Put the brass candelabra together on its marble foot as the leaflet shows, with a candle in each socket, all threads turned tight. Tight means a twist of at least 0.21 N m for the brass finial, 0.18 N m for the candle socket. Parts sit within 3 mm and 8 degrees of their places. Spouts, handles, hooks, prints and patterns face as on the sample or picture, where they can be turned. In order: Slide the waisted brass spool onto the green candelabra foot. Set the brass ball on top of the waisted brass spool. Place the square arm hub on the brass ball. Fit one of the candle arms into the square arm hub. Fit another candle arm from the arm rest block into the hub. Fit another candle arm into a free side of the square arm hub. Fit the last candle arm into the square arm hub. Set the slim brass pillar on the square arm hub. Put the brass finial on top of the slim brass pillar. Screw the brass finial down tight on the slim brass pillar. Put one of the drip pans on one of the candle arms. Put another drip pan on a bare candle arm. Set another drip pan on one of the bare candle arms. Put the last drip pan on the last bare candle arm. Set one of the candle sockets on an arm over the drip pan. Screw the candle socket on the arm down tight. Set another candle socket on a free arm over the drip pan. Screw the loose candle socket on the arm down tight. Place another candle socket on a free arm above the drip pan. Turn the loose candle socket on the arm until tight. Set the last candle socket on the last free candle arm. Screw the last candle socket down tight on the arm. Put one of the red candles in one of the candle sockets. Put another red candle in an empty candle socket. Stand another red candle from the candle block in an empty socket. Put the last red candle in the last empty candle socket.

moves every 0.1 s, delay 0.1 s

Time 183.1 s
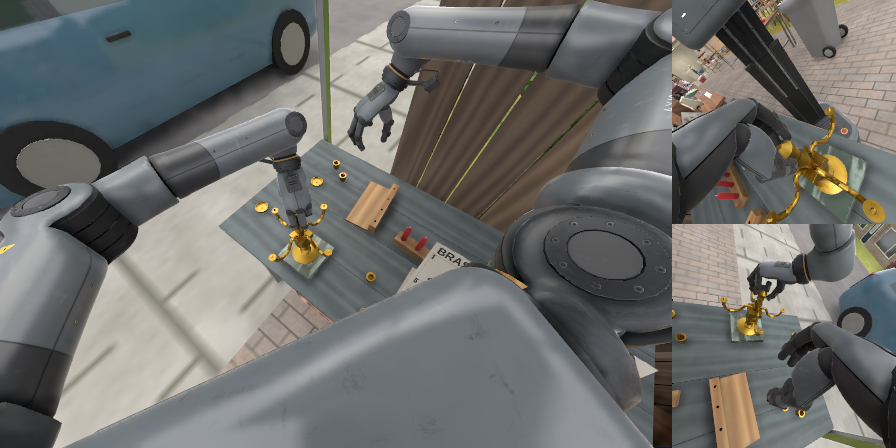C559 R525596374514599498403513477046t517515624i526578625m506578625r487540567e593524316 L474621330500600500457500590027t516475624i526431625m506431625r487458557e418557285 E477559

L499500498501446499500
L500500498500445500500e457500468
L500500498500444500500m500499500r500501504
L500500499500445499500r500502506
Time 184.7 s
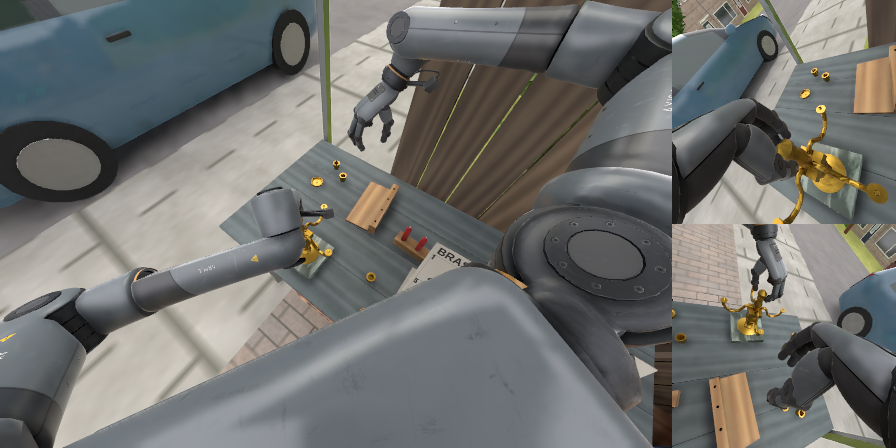C559 R525596374514599498403513477046t517515624i526578625m506578625r487540567e593524316 L474621329501600500527500404033t516478624i526428625m506428625r487460567e401583258 E477559

hold
Le499497503
hold
hold
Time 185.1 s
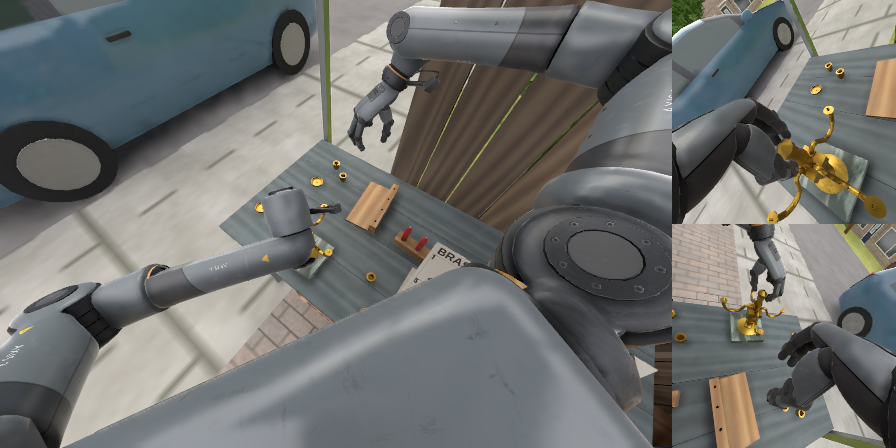C559 R526596374514599498403513477046t517515624i526578625m506578625r487540567e593524316 L474621329500600501535501406034t516478624i526428625m506428625r487460567e404584261 E477559

hold
Lt500495500i500505500m500506500
hold
Lt500495500i500505500m500506500
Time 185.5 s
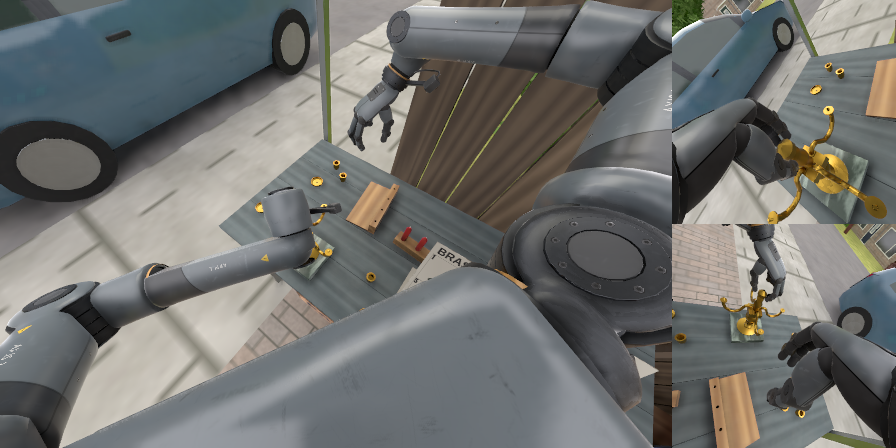C559 R526596374514599498403513477046t517515624i526578625m506578625r487540567e593524316 L474621329500600501535501406029t516476624i526430625m506431625r487460567e404583261 E477559

L500500500t500496500i500500499m500500499
Lt501499500i500502500m500502499
Lt501496499i500503500m500504499r500500499
Lt501492498i500506499m500506498r500500497
Lt501491498m500507498
L500500499499509500500t501490498i499507498m500507498r500500497
